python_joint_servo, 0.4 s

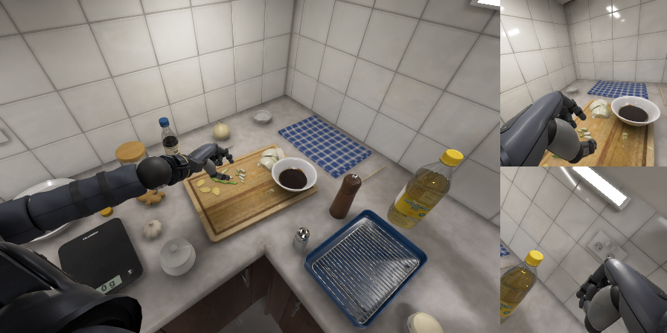R joints 78 70 -73 121 34 -70 69, 586 -328 317, 40 -8 -91, 89 -20 40, 0, tips 21 44 80, 17 48 125, 6 44 74, -10 40 66, -22 39 60. L joints -4 66 -15 120 25 -29 74, 522 291 156, 39 -46 -79, -92 -23 -32, 23, tips 15 -21 124, 15 -73 126, 6 -43 74, -10 -40 66, -21 -39 59. Torso joints 847. Base. Head 25 46. Camera 123 34 650, 63 29 -72, 42 -91 0
right.servo_j([1.355, 1.225, -1.269, 2.106, 0.594, -1.214, 1.212])
right.gripper.move(0.000)
right.move_thumb(0.021, 0.044, 0.080)
right.move_index(0.017, 0.048, 0.125)
right.move_middle(0.006, 0.044, 0.074)
right.move_ring(-0.010, 0.040, 0.066)
right.move_little(-0.022, 0.039, 0.060)
left.servo_j([-0.065, 1.149, -0.257, 2.089, 0.441, -0.502, 1.298])
left.gripper.move(0.023)
left.move_thumb(0.015, -0.021, 0.124)
left.move_index(0.015, -0.073, 0.126)
left.move_middle(0.006, -0.043, 0.074)
left.move_ring(-0.010, -0.040, 0.066)
left.move_little(-0.021, -0.039, 0.059)
torso.move(0.847)
base.move(0.000, 0.000, 0.000)
head.move(0.438, 0.802)

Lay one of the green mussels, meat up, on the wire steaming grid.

right.servo_j([1.355, 1.224, -1.269, 2.107, 0.594, -1.216, 1.212])
right.move_middle(0.006, 0.044, 0.075)
right.move_ring(-0.009, 0.040, 0.066)
left.servo_j([-0.376, 1.133, 0.102, 2.149, 0.345, -0.701, 1.515])
left.move_thumb(0.015, -0.020, 0.124)
left.move_little(-0.022, -0.039, 0.059)
head.move(0.436, 0.802)
